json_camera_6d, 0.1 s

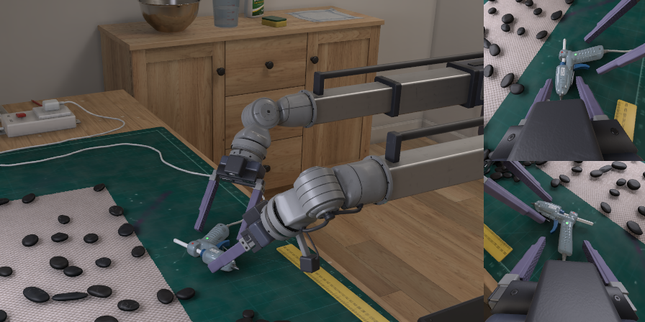R -38 126 1214, -32 90 -31, -90 -17 41, 76. L -27 164 1121, -59 50 64, 57 -31 76, 48. Camera 604, 1 -92 -39
{"right": {"position": [-0.038, 0.126, 1.214], "rotation": [-0.313, -0.404, -0.859, -0.896, -0.175, 0.409], "gripper": 0.076}, "left": {"position": [-0.027, 0.164, 1.121], "rotation": [-0.576, -0.811, 0.101, 0.570, -0.310, 0.761], "gripper": 0.048}}

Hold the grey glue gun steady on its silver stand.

{"right": {"position": [-0.044, 0.130, 1.203], "rotation": [-0.314, -0.404, -0.859, -0.895, -0.176, 0.410], "gripper": 0.076}, "left": {"position": [-0.026, 0.164, 1.121], "rotation": [-0.576, -0.811, 0.100, 0.570, -0.310, 0.761], "gripper": 0.012}}
